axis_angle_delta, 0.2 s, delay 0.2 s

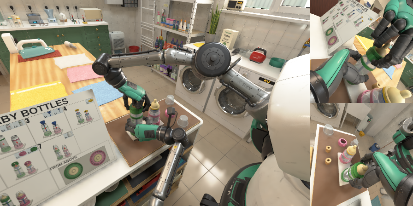R 532 -100 1027, 1 0 -100, -77 -64 -1, 50, tips 15 13 124, 23 79 125, 6 77 125, -10 42 56, -22 42 51. L 529 -100 956, 83 -45 -34, -48 -88 0, 52, tips 15 -14 125, 24 -80 126, 6 -81 125, -10 -43 56, -22 -42 51. Base. Camera 198 234 1420, 46 -64 -61, -78 -62 6

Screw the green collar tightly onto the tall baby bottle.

right position: 0.1 0.1 0.0; rotation: 0.89 0.41 -0.19 0.5; gripper: 5.3; thumb: 0.0 -0.1 0.0; index: 0.0 0.2 0.0; middle: 0.0 0.1 0.0; ring: 0.0 0.0 0.0; little: 0.1 -0.1 0.1
left position: -0.1 0.0 0.0; rotation: -0.77 0.53 0.36 0.2; gripper: 3.7; thumb: 0.1 -2.2 -0.4; index: -0.1 1.3 -0.2; middle: -0.1 1.3 -0.3; ring: 0.0 0.1 0.0; little: 0.0 0.0 0.0
base: 0.0 0.0 0.0
